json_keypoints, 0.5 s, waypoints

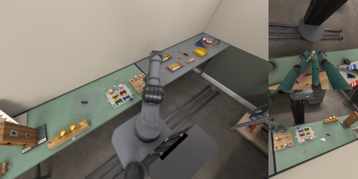R 365 -286 26, -37 41 -84, -56 62 55, 29. Base. Camera 0 129 885, 47 -32 -82, -56 -83 0
{"arm": {"points": [408.9, -334.7, 126.3, 378.2, -301.3, 12.6, 351.0, -270.8, 39.3]}, "base": [0.0, 0.0, 0.000]}

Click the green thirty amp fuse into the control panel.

{"arm": {"points": [408.9, -334.7, 114.1, 375.8, -298.5, 2.8, 353.6, -273.7, 24.5]}, "base": [0.0, 0.2, 0.000]}
